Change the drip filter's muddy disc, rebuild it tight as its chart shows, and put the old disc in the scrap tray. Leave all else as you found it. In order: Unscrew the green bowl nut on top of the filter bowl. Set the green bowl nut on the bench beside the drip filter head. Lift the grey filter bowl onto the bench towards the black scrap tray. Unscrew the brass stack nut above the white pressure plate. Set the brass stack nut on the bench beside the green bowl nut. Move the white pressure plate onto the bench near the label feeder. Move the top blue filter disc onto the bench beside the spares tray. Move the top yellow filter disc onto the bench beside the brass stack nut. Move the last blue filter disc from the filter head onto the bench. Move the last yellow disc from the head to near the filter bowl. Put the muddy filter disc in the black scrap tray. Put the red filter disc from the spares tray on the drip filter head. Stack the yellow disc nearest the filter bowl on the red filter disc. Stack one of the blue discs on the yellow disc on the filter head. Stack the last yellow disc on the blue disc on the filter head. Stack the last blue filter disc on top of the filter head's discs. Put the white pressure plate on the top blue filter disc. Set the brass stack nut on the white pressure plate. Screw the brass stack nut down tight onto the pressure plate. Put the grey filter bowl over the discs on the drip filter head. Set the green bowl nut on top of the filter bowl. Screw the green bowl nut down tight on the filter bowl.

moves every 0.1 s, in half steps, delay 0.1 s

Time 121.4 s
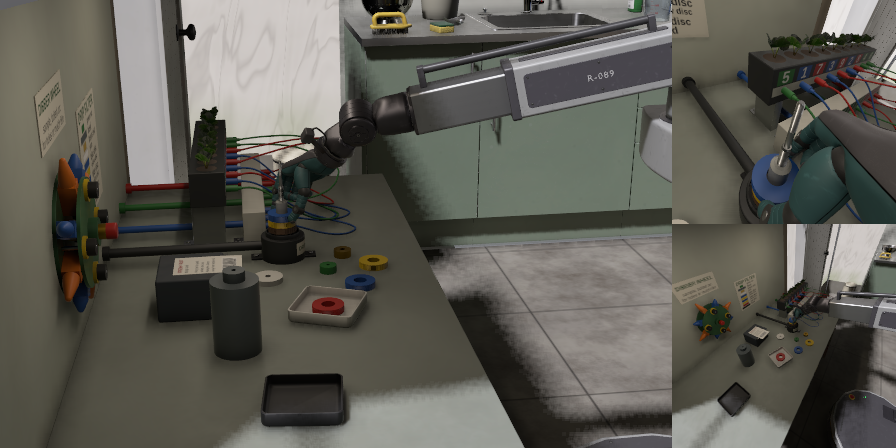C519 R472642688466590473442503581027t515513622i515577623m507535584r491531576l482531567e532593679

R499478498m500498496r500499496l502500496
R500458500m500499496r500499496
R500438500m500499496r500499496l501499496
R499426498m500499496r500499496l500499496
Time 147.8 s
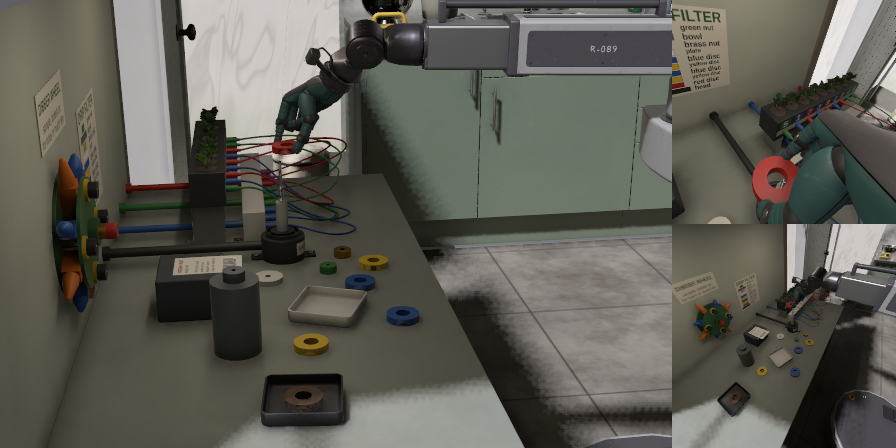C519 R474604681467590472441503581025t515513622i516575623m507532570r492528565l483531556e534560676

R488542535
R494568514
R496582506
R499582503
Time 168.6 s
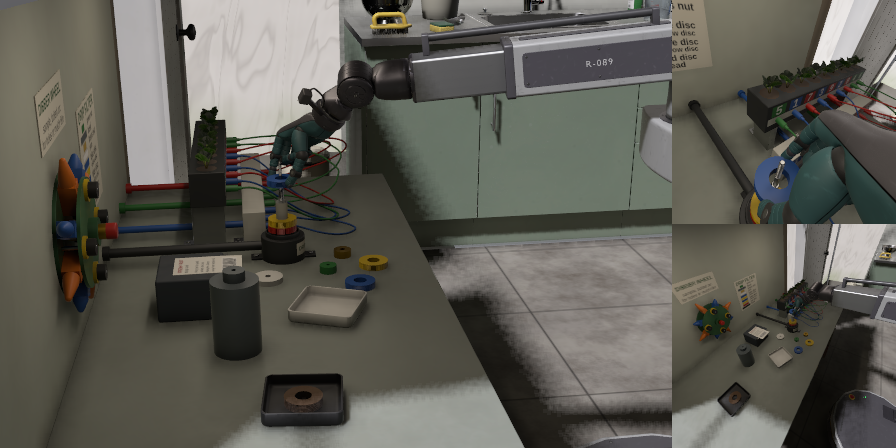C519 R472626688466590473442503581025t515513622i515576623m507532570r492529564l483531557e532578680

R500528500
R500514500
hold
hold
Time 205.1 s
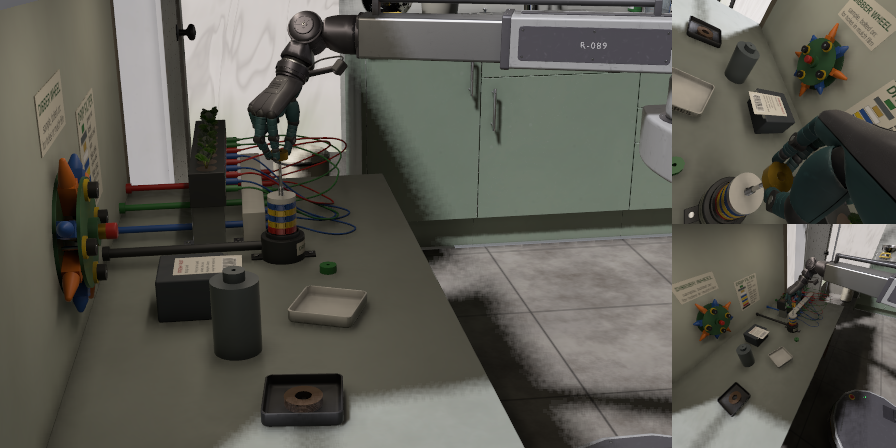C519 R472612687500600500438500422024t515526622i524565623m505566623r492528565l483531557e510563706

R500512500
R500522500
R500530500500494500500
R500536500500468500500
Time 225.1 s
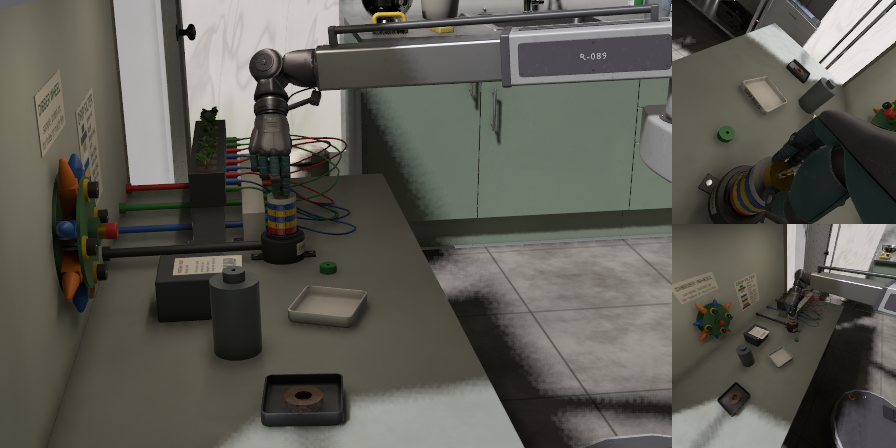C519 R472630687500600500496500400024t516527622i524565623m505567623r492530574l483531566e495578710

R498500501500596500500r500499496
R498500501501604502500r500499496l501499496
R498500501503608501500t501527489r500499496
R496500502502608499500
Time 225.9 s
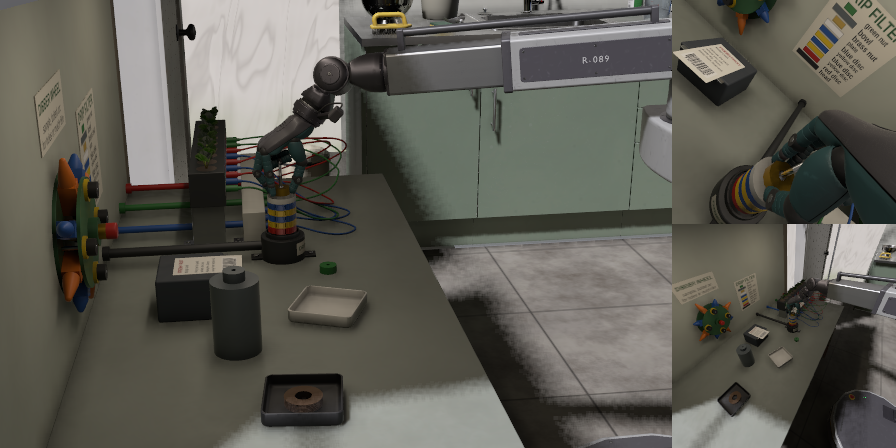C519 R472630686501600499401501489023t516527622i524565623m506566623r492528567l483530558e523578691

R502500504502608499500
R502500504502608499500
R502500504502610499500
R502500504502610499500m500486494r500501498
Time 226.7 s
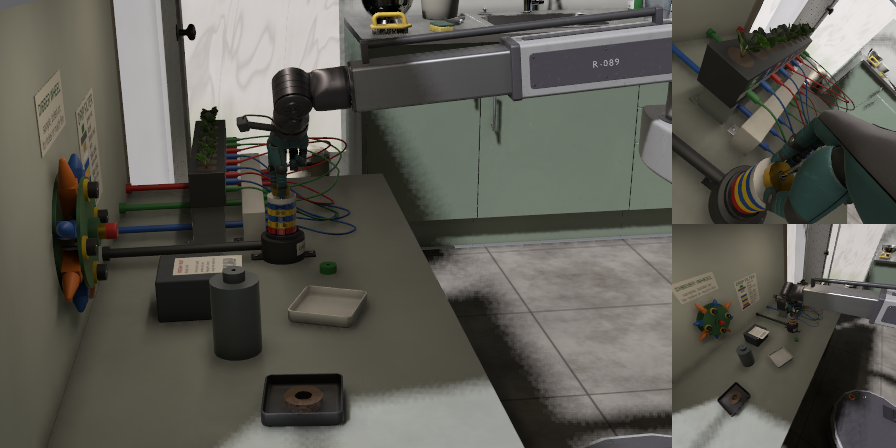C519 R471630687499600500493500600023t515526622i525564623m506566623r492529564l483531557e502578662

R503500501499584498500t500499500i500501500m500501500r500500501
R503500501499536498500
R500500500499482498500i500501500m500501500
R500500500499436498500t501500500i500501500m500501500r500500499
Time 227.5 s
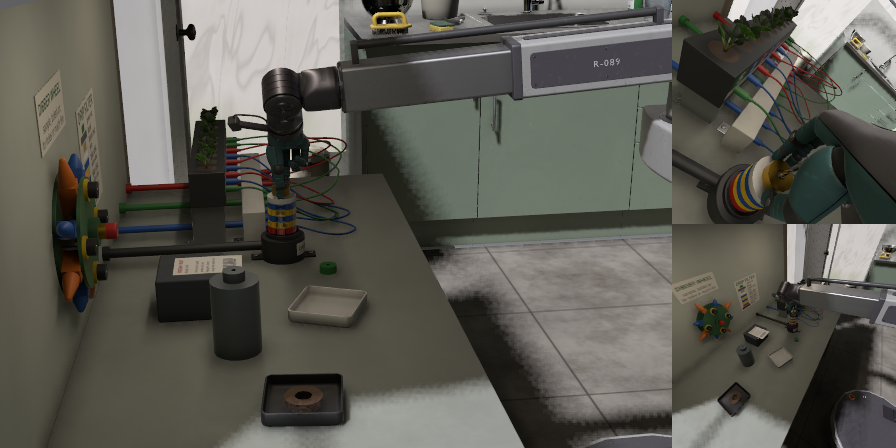C519 R472630687501600500478501597035t516521622i525572623m506572623r493529566l483531558e508578664

R500500500499390503500t499500500i499502500m500501500r499502507l500500505
R500500500499390503500i500498500r499501504l500500506
R500500500499390503500t500502500i500498500m500498500r500501503l500500504
R498498501499390503500r500501503l500500504
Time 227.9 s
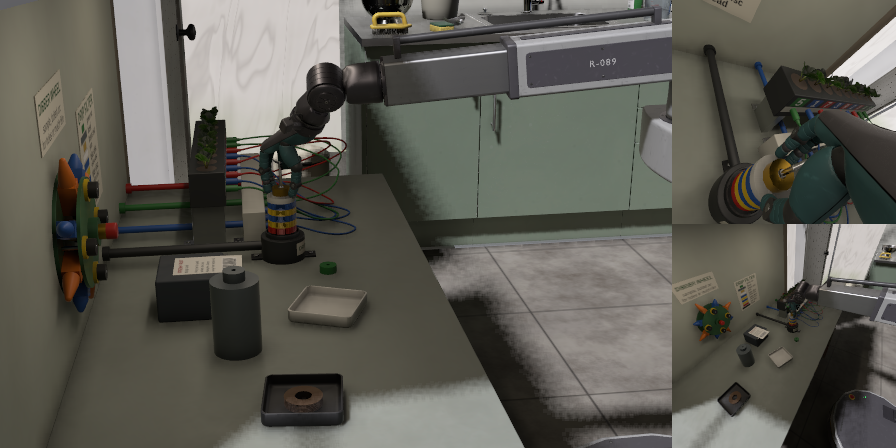C519 R472630687502600500414502551040t515520622i524575623m506575623r492530575l483531566e522578678

R499498503499390503500
R499498503499392503500r500501502l500501502
R496498502497390504500
R496498502496390502500l500501501
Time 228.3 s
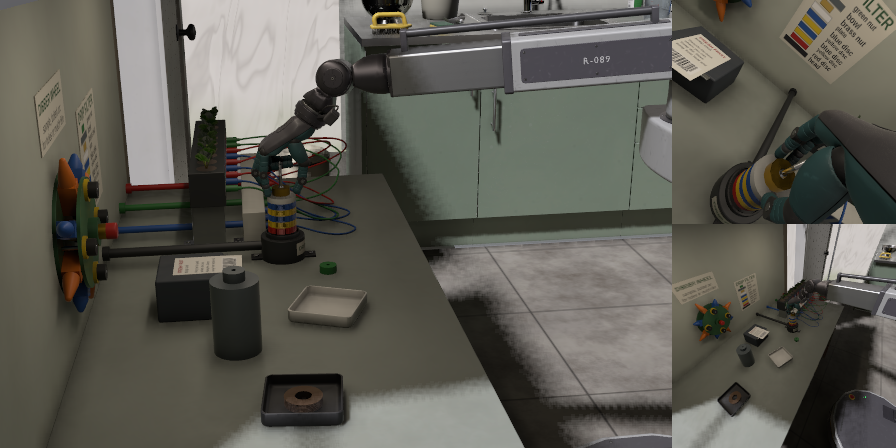C519 R472630687502600501401502484039t515520622i524575623m506575623r492531577l482531569e523577691

R496500502496390502500l500501502
R498500501498392501500
R498500501498392501500t500501500i500497500m500498500
R498500501498394501500t500505500i500494500m500495500
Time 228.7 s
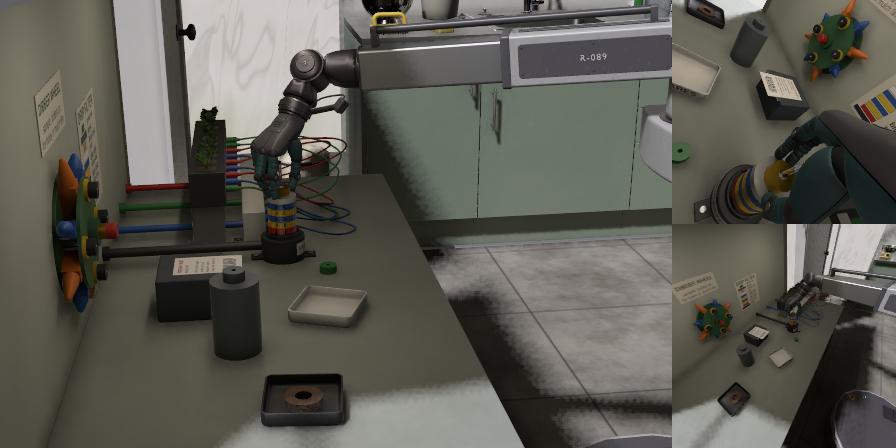C519 R472630686501600501444501417039t515520622i524575623m506575623r492532578l482532570e508578706

R496498502497404499500t500508500i500491500m500491500
R496498502497440499500t500511500m500490500
Rt500499500i500493500m500500499
R500500500500496500500t501510497i499494499m500494497r500499498l500500499
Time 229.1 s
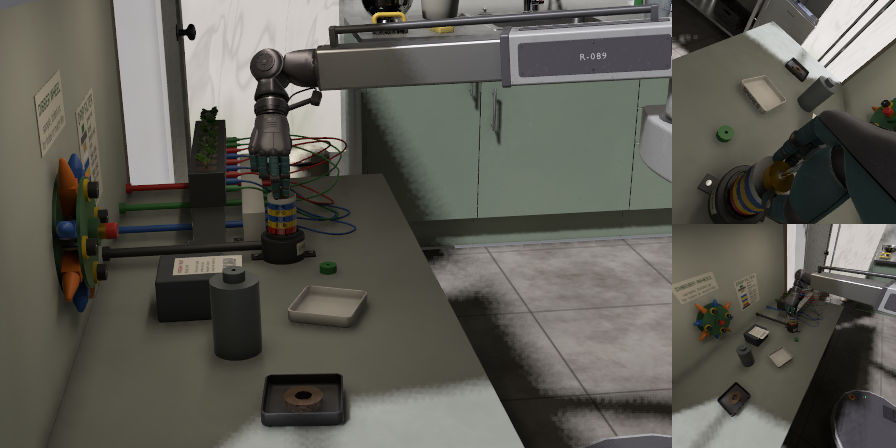C519 R472630687500600500505500400032t515523623i524568623m507571624r492532579l482532570e491578710

Rt502521493i498489497m499489495r500499496l501499497
R499500503500502500500l502499496
R498500501500522500500t502519494r500499496l502499496
R498500501500542500500t502522492i498488497m500491497r500499496l502499496
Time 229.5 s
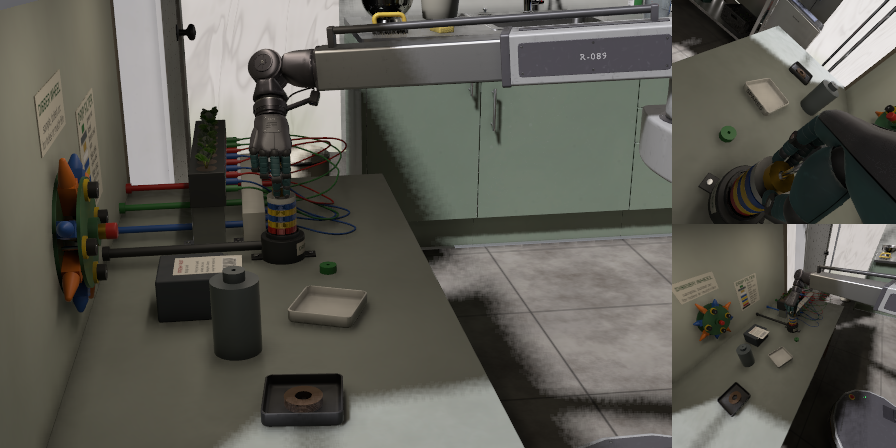C519 R472630687500600500506500400029t515523622i524567623m506568622r492531576l483531568e491578710

R498498501500534500500t503525491i498487497m500490497r500499496l501499496
Rt502520494i498489498m500492498r500499496l501499496
Rr500499496l501500497
R500500500500500500500t503522493i498488497m500491497r500499496l500500497
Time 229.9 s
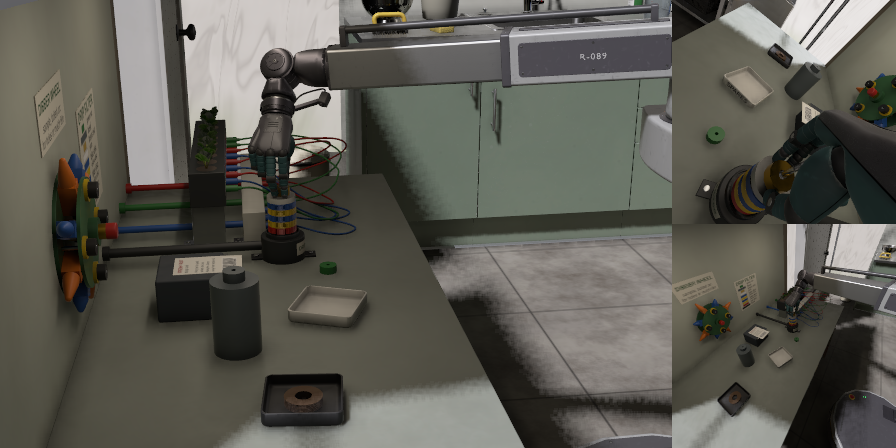C519 R472630687500600500485500401028t515524622i524566623m506568622r492530572l484530563e496578710

Rr500499496
R498500501r500499496l500500498
Rr500499496l500501498
hold
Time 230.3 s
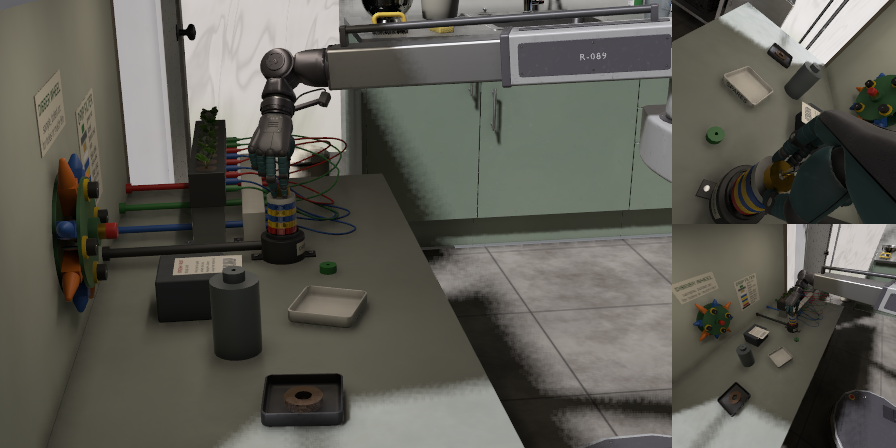C519 R472630687501600500485500401027t515524622i524566623m506568622r492528567l483530558e496578710

Rt502520494i498490498m500492497
R498500501500494500500t501509498i499495499m500496499r500501500
R497500499498488501500t500504499i499500500m500501500r499502508l500500507
R496500500498478501500t501512497i499495499m500496499r499503510l499501512
R498500501500466500500t501520494i499491498m500493498r499501504l500501507
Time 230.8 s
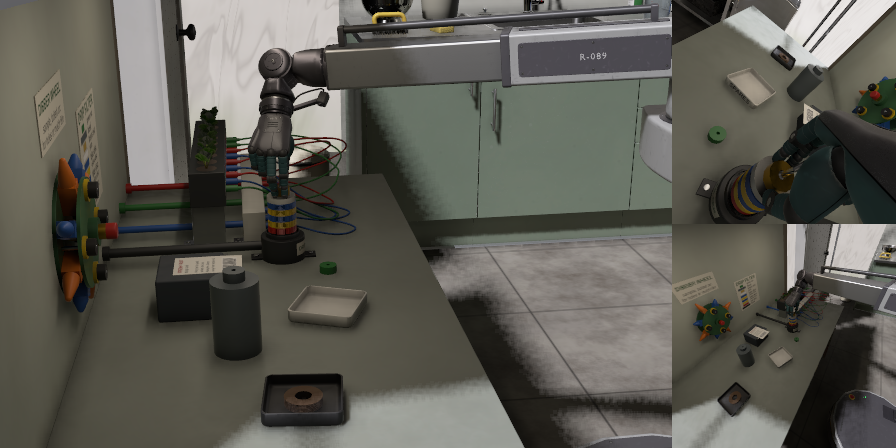C519 R472630687500600500491500400029t515524622i524567623m506568622r492529570l483531561e494578710

R498500501500472500500t502524492i498488497m500490497r500500497l501501499
Rt502526491i498486497m500490497r500499496l502500496
R500498500t503529489i498485496m500489496r500499496l501500496
Rt503530489i498484496m499489496r500499496l501500496
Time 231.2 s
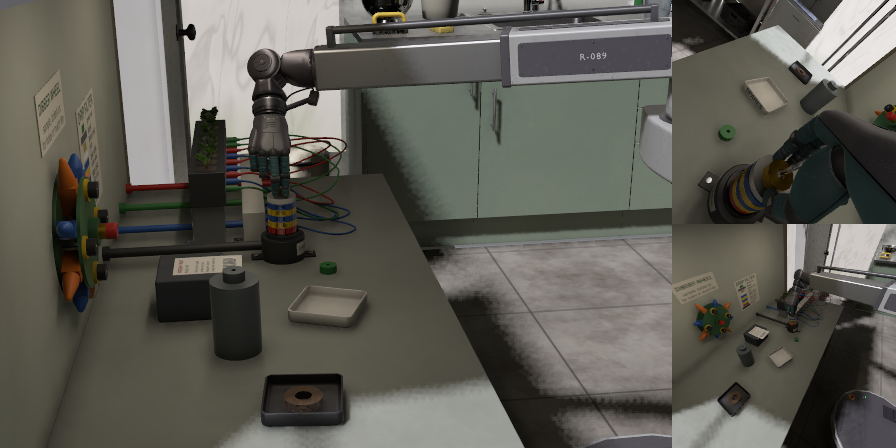C519 R472630687500600500507500400028t515524622i524568623m506567622r492530571l483531563e490578710

Rr500499496
R500500500t503531488r500499496l500500497
Rt503529489i498485496
Rt501515496i499493499m500495498r500500499
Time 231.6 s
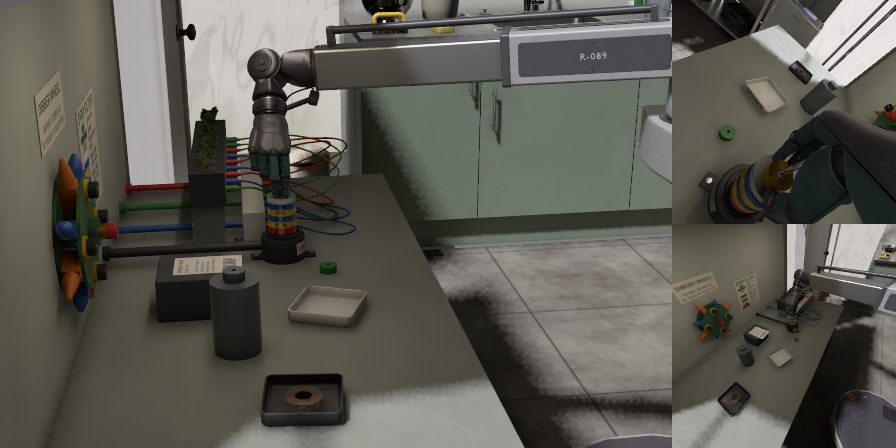C519 R472630687500600500506500400027t514525623i524567623m505566622r492528567l483531558e490578710

Rt501500500i500501500m501500500r500501502l500500501
Rt500499500m500501500
Rt500499500i500501500m500501500
Rt500499500i500501500m500501500
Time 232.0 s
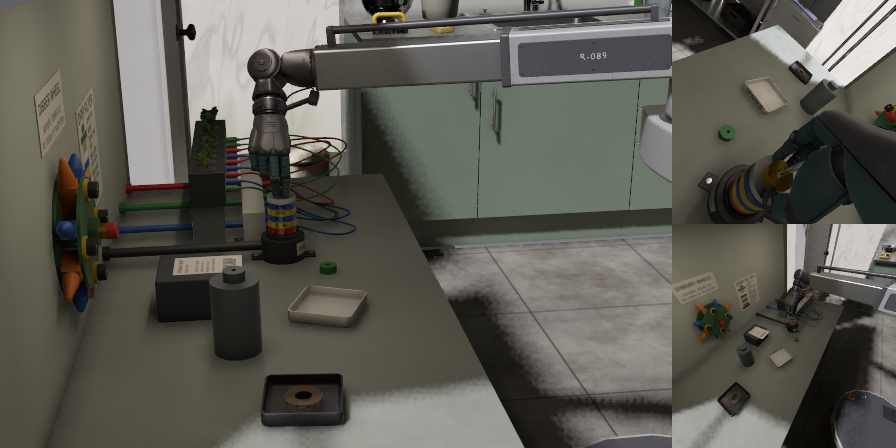C519 R472630687500600500506500400029t515524623i524568623m506567622r492529568l483531558e490578710

Rt500498500i500502500m500502500
Rt500494500i500505500m500506500r500500501l500500502
Rt500496499m500507500r500501505l500500506
Rt500498499i499504500m501505500r500501507l500501509
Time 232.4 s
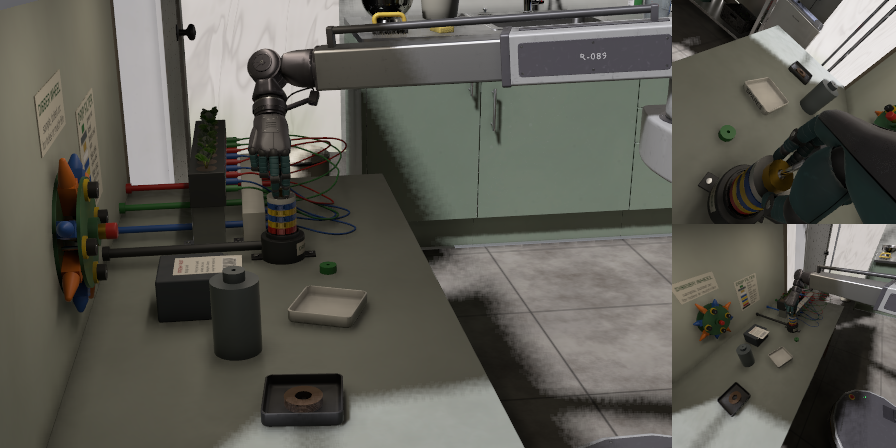C519 R472630687500600500506500400036t515520623i524572623m505571623r492529569l483531560e490578710

Rt500501499m501501500r500501503l500500504
R500498500r499501503l499500502
R500496500i500498500m500501500r499501503l499501505
R500496500t500504500i500494500m500497500
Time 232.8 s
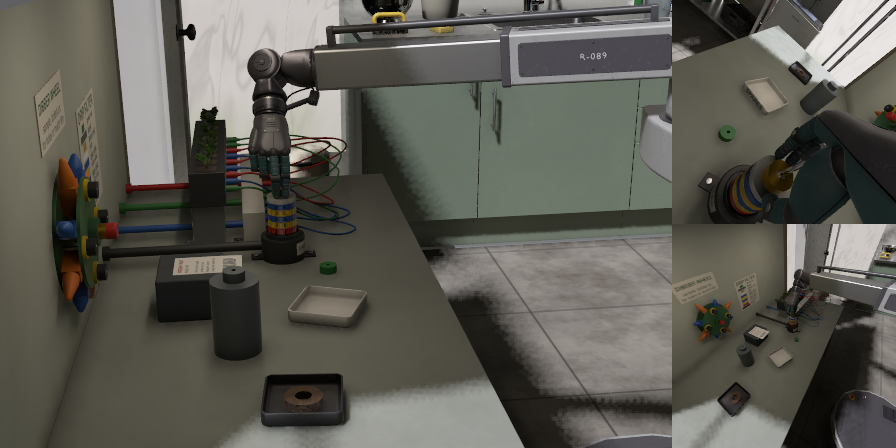C519 R472630687500600500506500400039t515520622i524575623m506574623r491530575l482531565e490578710

Rt500508500i500491499m500494500
Rt500511500i500493499m500490500
Rt500510500i500494500m500490500
Rt500498500i500501500m500498500
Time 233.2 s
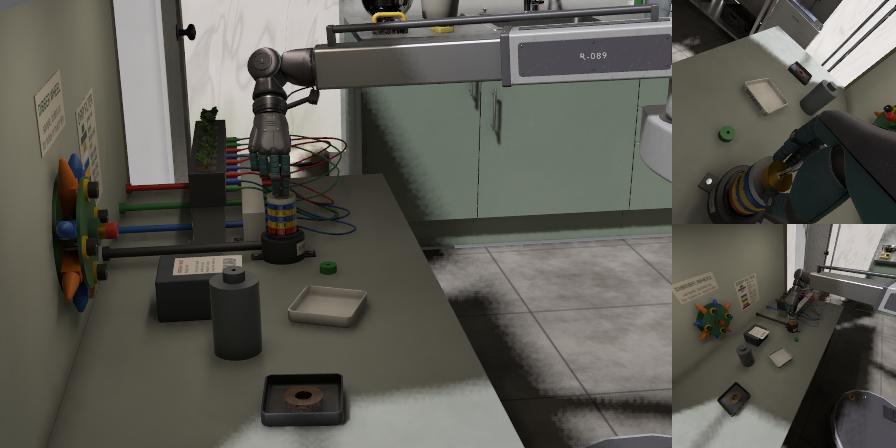C519 R472629687500600500506500400027t515526622i524568623m506568623r491531579l482532570e491578710

R500500500t501509497i499496499m500497498r500500498l501500499
Rt503520493i498491498m500492496r501499496l501499496
R500500500i499491498l502499496
Ri499490498m500491497r500499496l502499496
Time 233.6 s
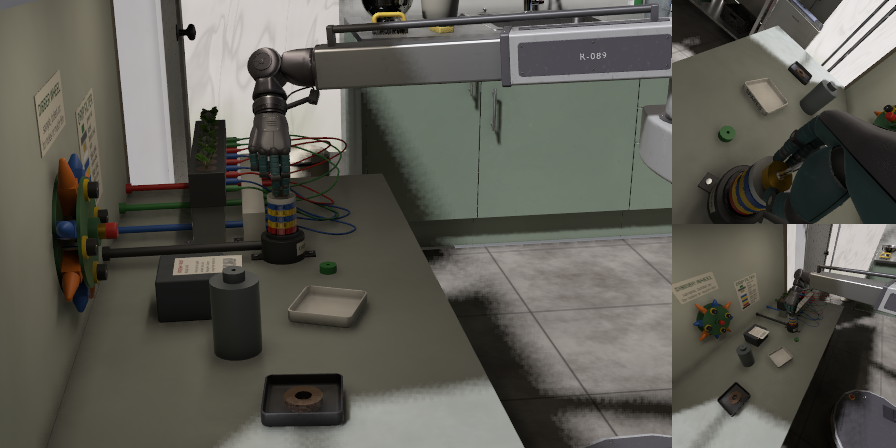C519 R472629687500600500506500400025t515527622i523568623m506567622r491531576l482532568e491578710

Rt502519494r500499496l502500496
Rr500499496l501499496
Rt502520493i499490498m499491497r500499496l501499496
Rr500499496l500499496
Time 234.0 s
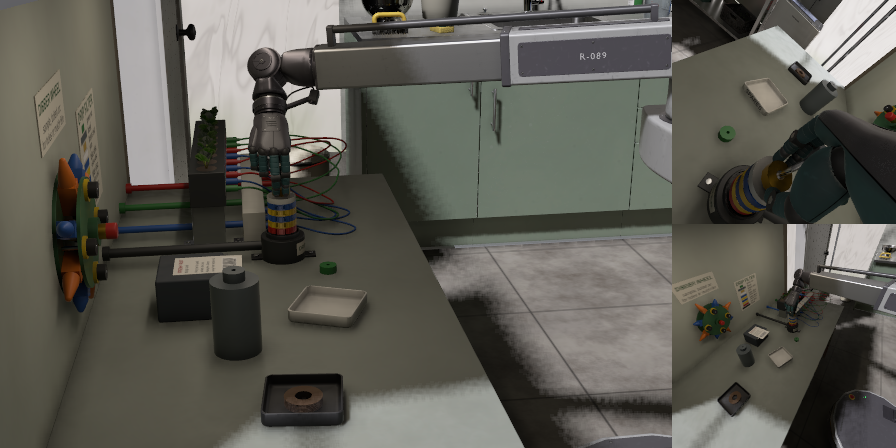C519 R472629687500600500506500400025t514527622i524567623m506567622r492529572l484530562e491578710

hold
Rt503521493i498489498m500490497r500499496
R500500500500514500500t503523492i498488497m500490496r500499496l500501498
R500500500500534500500r500499496
R500500500500562500500t504524491i498488497m500490496r500500496
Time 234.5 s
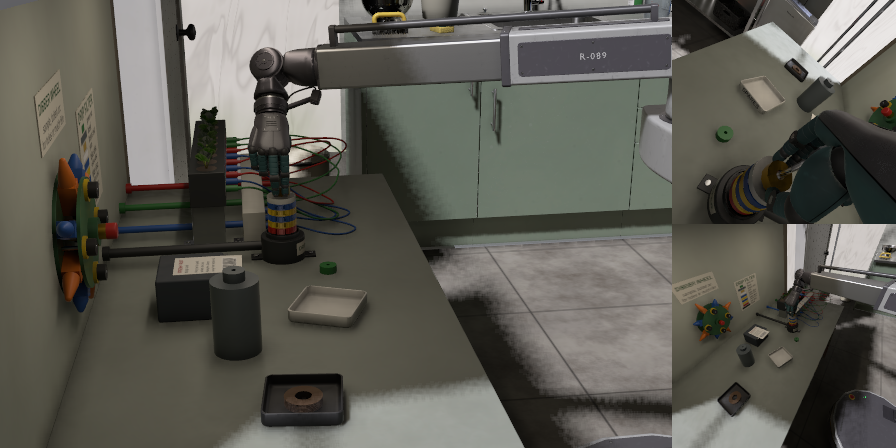C519 R472629687500600500499500400024t514527622i524567623m506566622r492528567l483530558e492578710

R500500500502588499500t504527490i498487497m500488496
R500500500502604499500
R500500500501608502500i498486496r500501497
R500500500501608502500m499488495
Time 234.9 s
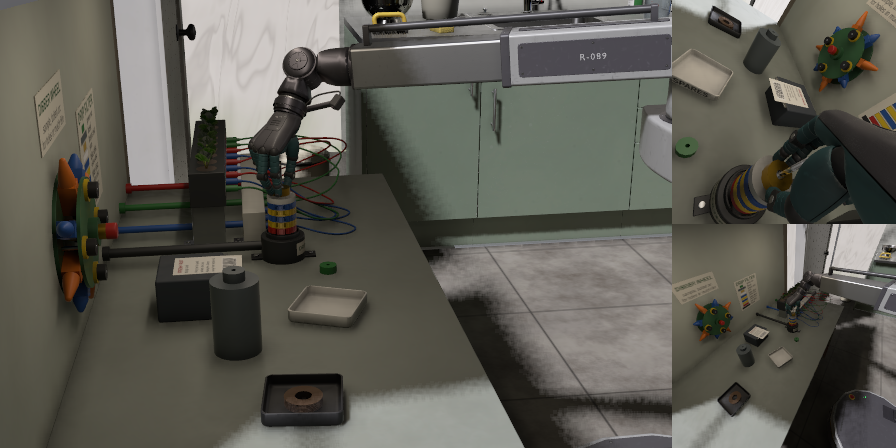C519 R472629687501600500437501422024t514528622i524567623m506567623r492528565l483531557e507577707

R500500500501608502500
R500500500503608501500
R500500500503608501500
R498500501503608501500
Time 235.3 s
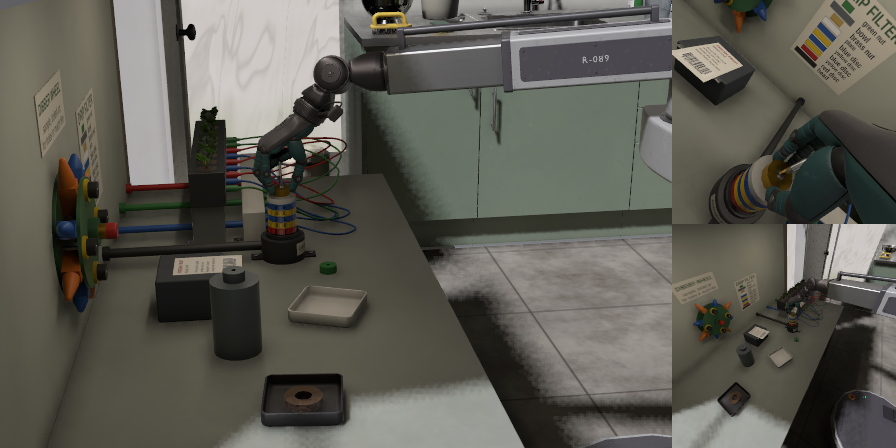C519 R472629687501600499400501491024t514528622i524567623m505566622r492529564l483531557e522577693

R498500501503608501500
R498500501503608501500
R498500501503608501500
R498500501502608499500
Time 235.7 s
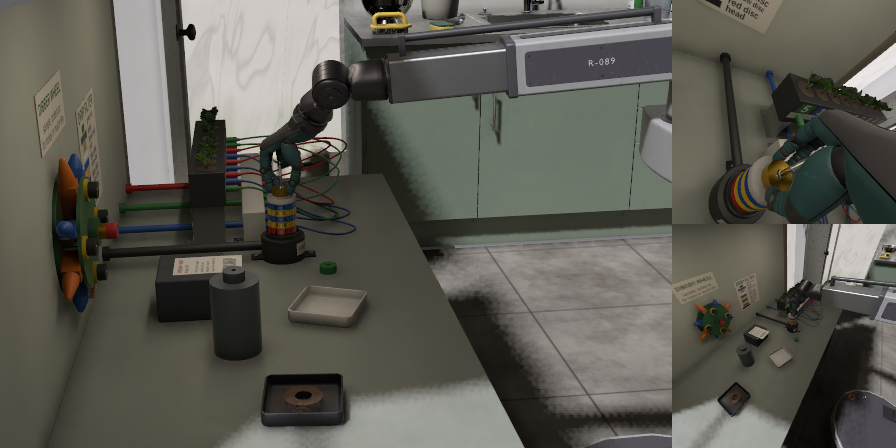C519 R472629687500600499431501573024t514528622i524567623m505566622r492529564l483531557e518577670

R499500503504608498500
R499500503504608498500
R499500503501608497500t505525490m500489496
R499500503501604497500t502512496i499493498m500495498r500500499
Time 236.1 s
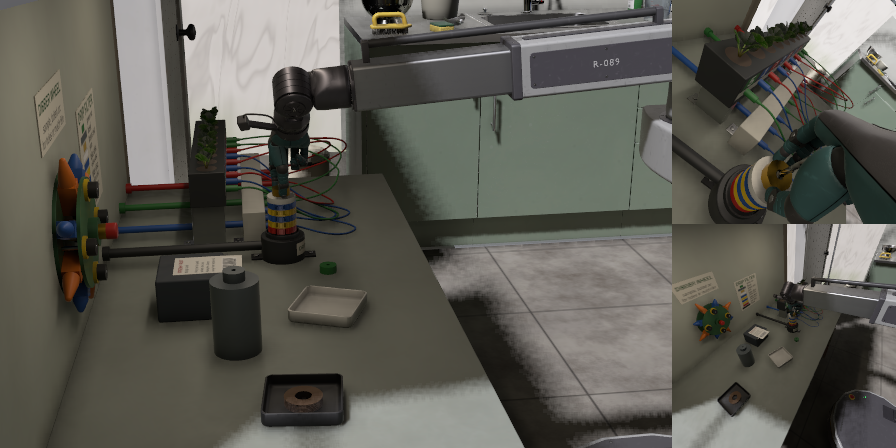C519 R472630687499600499505501600024t514528622i524567623m505566622r492529564l483531557e499578662

R499500503501594497500t499500500i500501500m500501500r500500501l501500500
R499500503501556497500t499500500r499500500l500500499
R499500503501504497500t501500500m500501500r500500499l499500500
R501500502499454498500t502500500i500501500m500501500r500500499l500500501
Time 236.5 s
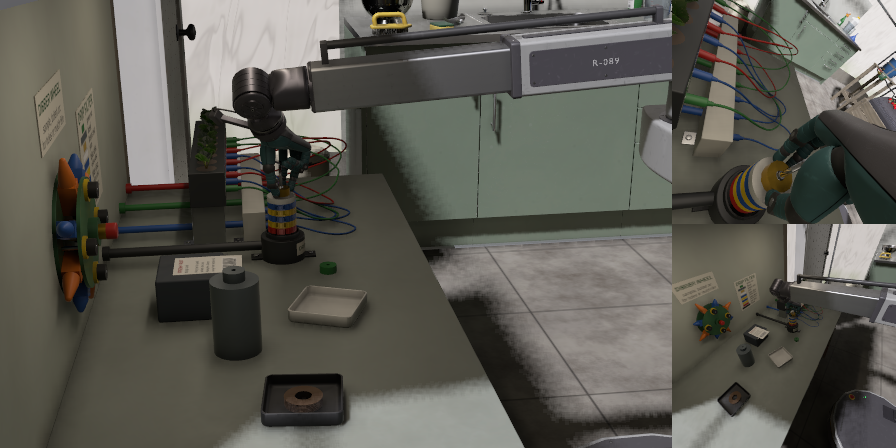C519 R472630687499600500543500590028t513525622i524568623m505567622r492529565l483531556e488578662

R500500500499418498500i500502500m500502500l500500501
R498500501500398500500t500496499i500506500m500505500r500500501l501500502
R498498501501392502500t500494499i500507500m500506500r500500503l500501504
R500498500501390502500i500505500m501505500r499501509l500501506
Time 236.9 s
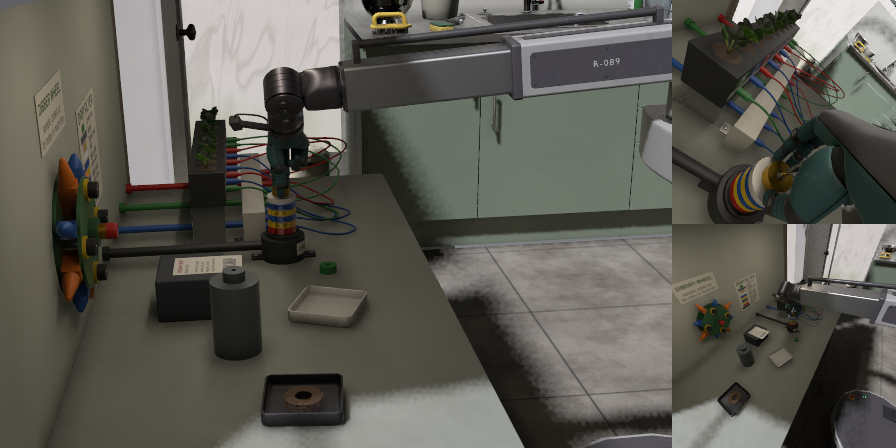C519 R472630687500600500475501597036t514521622i524573623m505572622r492529566l483531558e506577663

R500500500501392502500t501498500i500501500l500501510
R500500500501392502500t501501500l500500506
R500500500498392501500r500502505l500501505
R501500502498392501500r500501503
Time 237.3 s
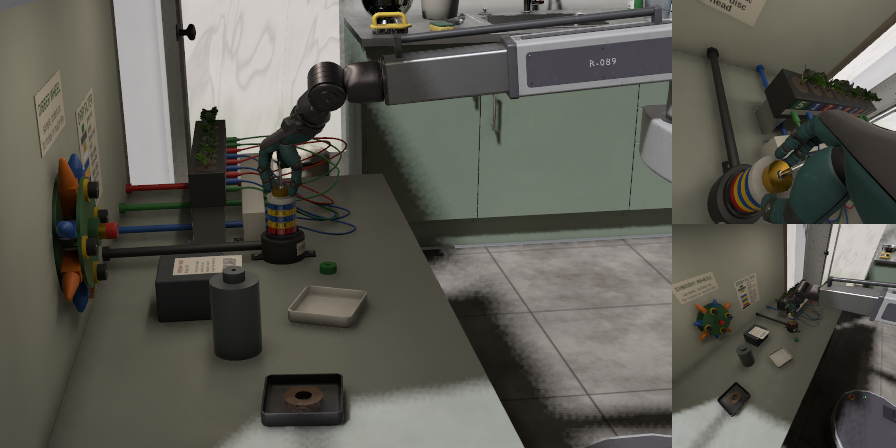C519 R472630687501600500413501549039t515520622i524574623m506574622r492530575l482532566e522577676

R499498503499392503500r500501503
R499498503499392503500l500500504
R499500503498392501500
R496500502497392499500l500500502
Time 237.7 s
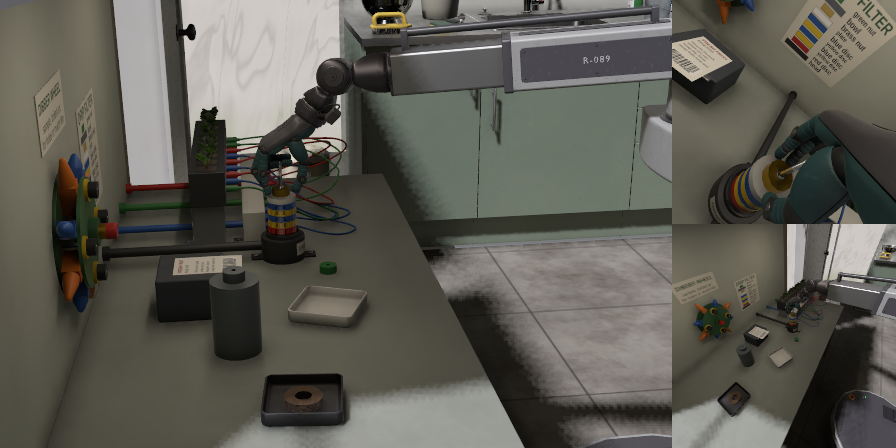C519 R472629687501600501402501481039t515520622i524574623m506575622r492531578l482532569e523577689

R496500502496390500500l500500501
R498500501496390500500
R499498498497390499500i500501500m500501500
R498498501497394499500t500503500i500497500m500497500
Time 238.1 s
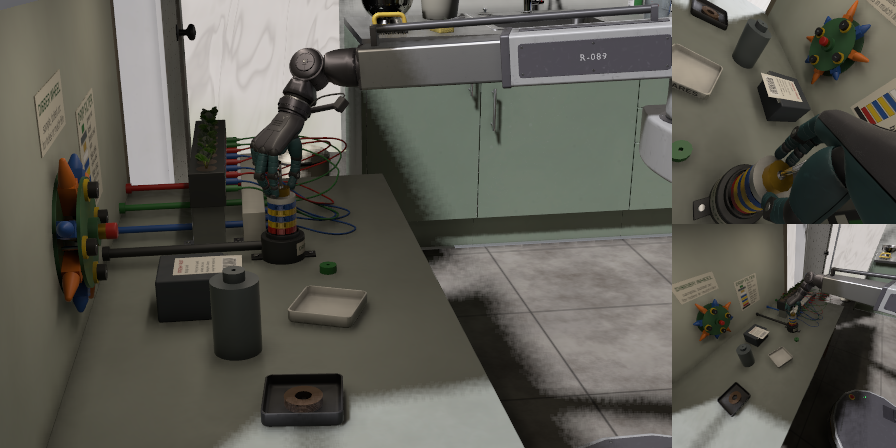C519 R472629687500600501446501416039t515520622i524574623m506575622r492531578l482532570e511577705

R498500501497398499500t500507500i500494500m500494500
R498500501499424498500t500510500i500490500m500490500
R497498499499464498500t500505500i500493500m500495500
Rt500505499i499499500m500499500r500500498l500500499
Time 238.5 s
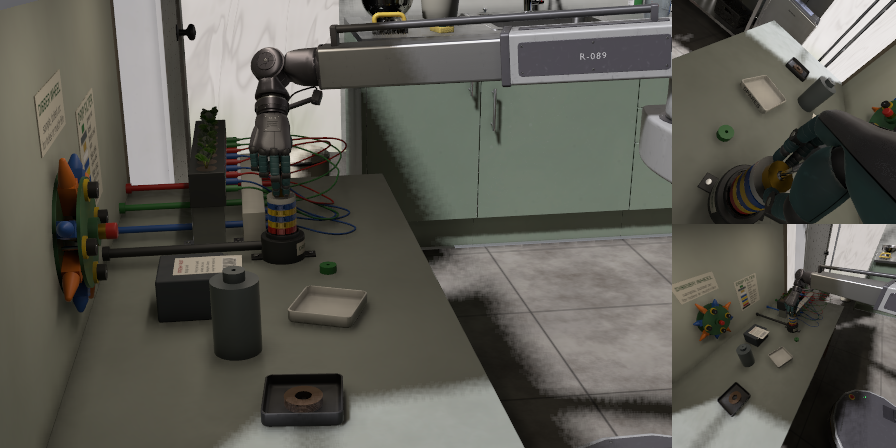C519 R472629687499600500506500400027t516526622i524567623m506568623r492531578l482532570e491578709

Rt501516494i498496498m500495497r500499496l501500497
Rt502525490i498491498m499490496l502499496
R497500499499512498500i499490498m499489496r500499496l502499496
R497498499499534498500t501525491i499488498m500487496r500499496l501499496
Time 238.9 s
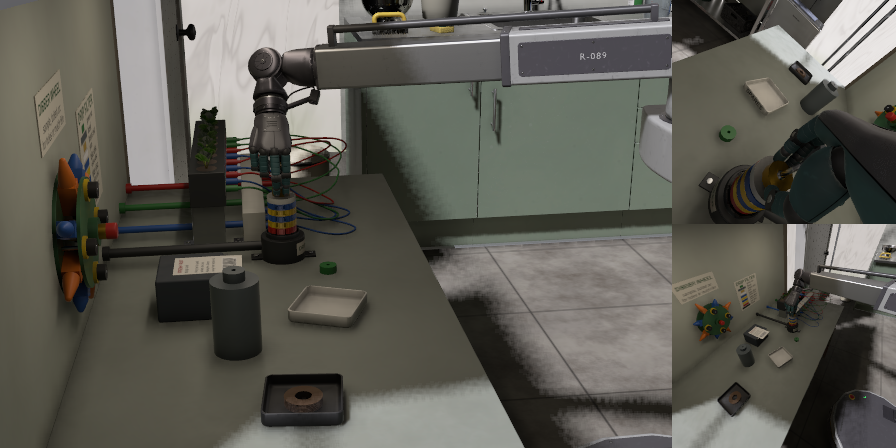C519 R472629687500600500505500400024t516528621i523567623m506568622r492530575l483531567e491578710

R497498499500562500500t501524491i499488497r500499496l501499496
R497500499500588500500r500499496l501499496
R497500499500604500500r500499496l501500496
R497500499503608501500t501525490m499488495r500499496
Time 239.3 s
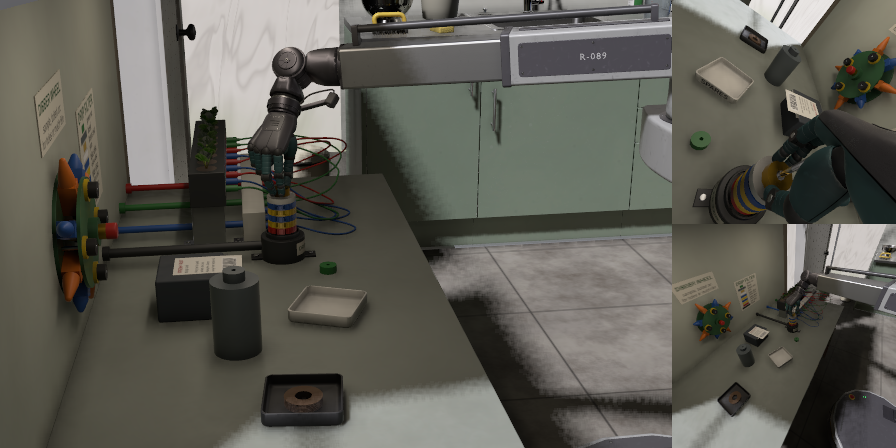C519 R472629687501600500455500411024t516528621i524566623m507568622r492529571l484530562e502578709

R497500499503608501500i498490497r500499496l500500498
R498500501501606502500r500499496l500500498
R498500501501608502500
R498500501502608499500r500500496l500501499
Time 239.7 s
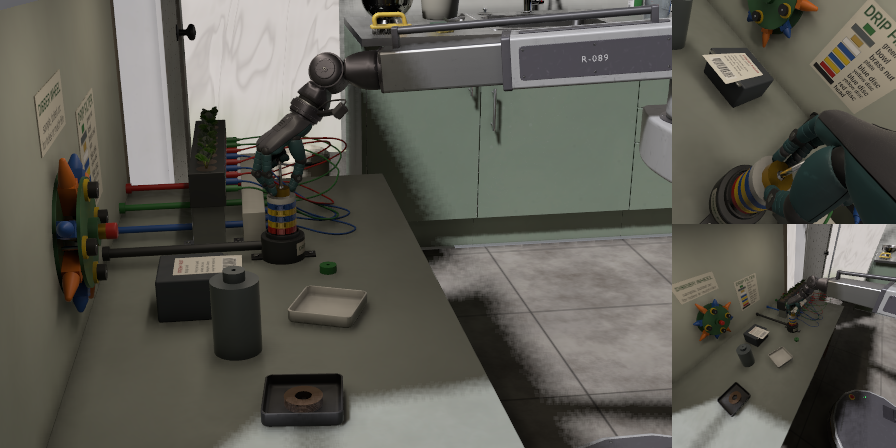C519 R472630687501600500404501471024t516528621i524566622m507568622r492528567l483530558e520577697

R498500501502608499500
R496500502503608501500
R499500503503606501500
R499500503502608499500
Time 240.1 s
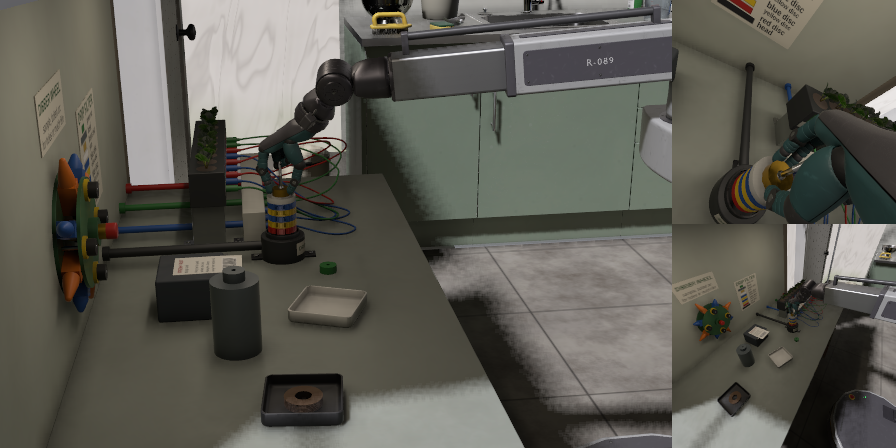C519 R472629686500600499418501557024t516528621i524566622m507568622r492528565l483531557e521577674

R500500504502610499500
R500500504502608499500
R500500504501608497500
R500500504501608497500t501524491i498490498
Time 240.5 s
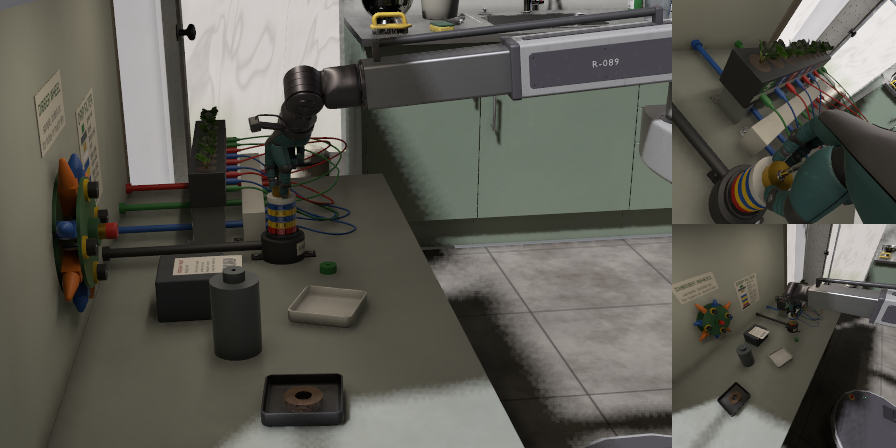C519 R472630687500600499475500597024t516528621i524566622m507568622r492528565l483531557e510577664

R502500504501604497500t500512496i499495499m499494498
R502500504501594497500t501500500i500501500m500501500r500500501
R502500504499556498500t500499500r500500501
R501500502499504498500i500501500r500500499
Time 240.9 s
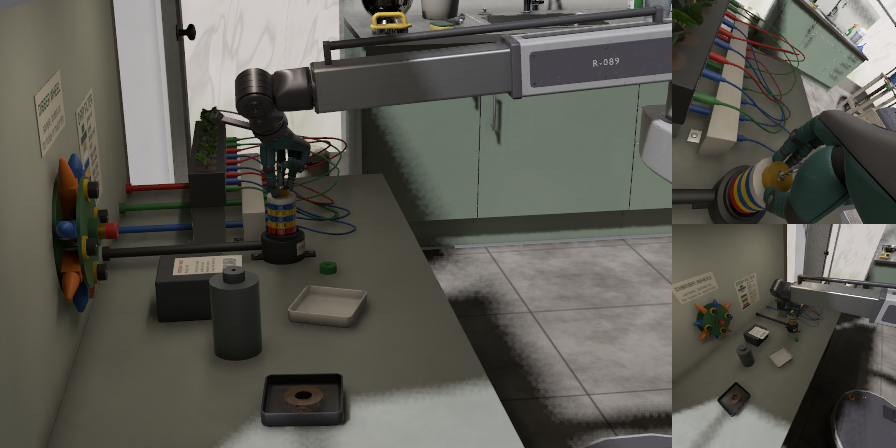C519 R471630687500600501544500590027t515526622i524567622m506569622r492528565l483531557e489578662

R503500501499452498500t500500499i500501500m500501500r500500499
R500500500497414499500i500502500m500502500
R500500500497394499500t500497499i500504500m500504500
R501500502500390500500
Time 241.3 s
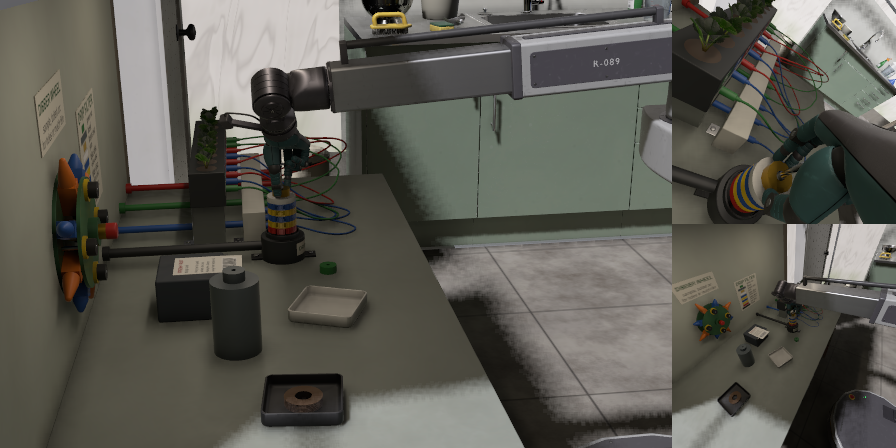C519 R472630687501600499504501600030t516524621i524569622m507570622r492528565l483531557e496578661

R501500502499390503500t500498500i500502500
R500500500498390501500t499498500i500502500m500501500r499501505l500499504
R500498500498388501500t499499501r499501506l500500504
R500500500497388504500i499502501m500501501l499501509
